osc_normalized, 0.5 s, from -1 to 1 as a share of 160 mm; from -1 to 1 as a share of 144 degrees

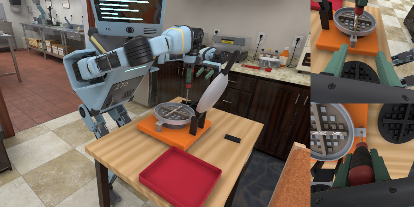R 463 87 234, 3 2 -100, -25 97 1, 29. L 455 262 213, -8 -92 -39, -100 9 -1, 50. Base. Camera 877 -756 520, -54 73 -42, 79 61 5

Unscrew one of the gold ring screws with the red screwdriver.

[-0.003, -0.006, 0.001, -0.002, -0.002, 0.446, 1.00, 0.000, 0.000, 0.000, 0.000, 0.000, 0.000, 0.10, 0.000, 0.000, 0.000]
